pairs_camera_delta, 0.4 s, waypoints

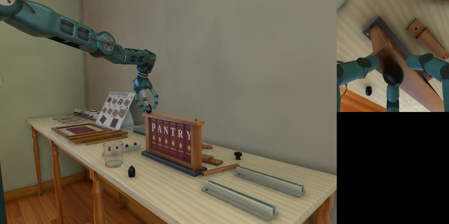R -98 -22 1144, 26 96 6, 83 -19 -51, 43, tips 0 -30 152, 26 15 152, -25 15 152. Base. Camera 364, -2 -99 -13

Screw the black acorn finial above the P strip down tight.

position x=-1 y=+0 z=-2 rotation rx=-2.1 ry=-55.5 rz=-12.4 grip=+1 thumb thumb_x=+0 thumb_y=+1 thumb_z=+0 index index_x=+0 index_y=+0 index_z=+0 middle middle_x=+0 middle_y=+0 middle_z=+0 | base forward=+0 left=+0 turn_left=+0.0
